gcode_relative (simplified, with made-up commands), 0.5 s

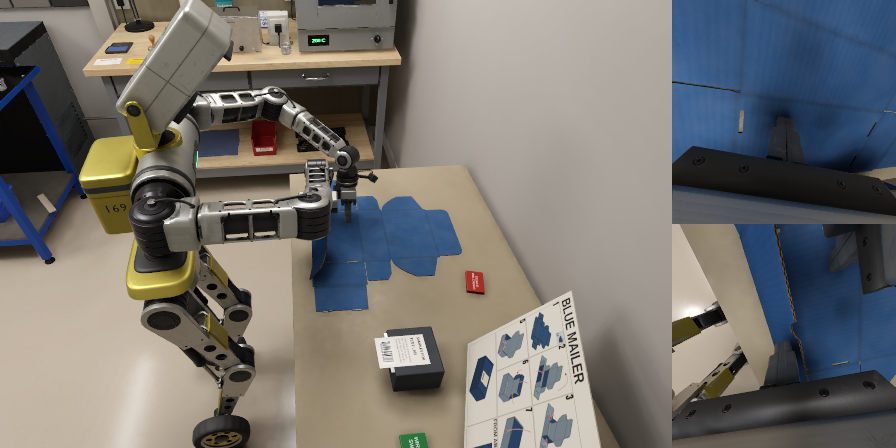R 401 46 65, 0 0 -100, 99 -14 0, 0. L 508 121 15, -3 -26 -97, -14 -96 26, 0. Base. Camera 276 -885 945, 14 72 -68, 98 -19 0

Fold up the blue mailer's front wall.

T1 G91 G1 X-56.2 Y-16.7 Z10.6 A0.1 B0.1 C-24.7 S0.2
T2 G91 G1 X0.0 Y0.0 Z0.0 A0.0 B0.0 C0.0 S5.0
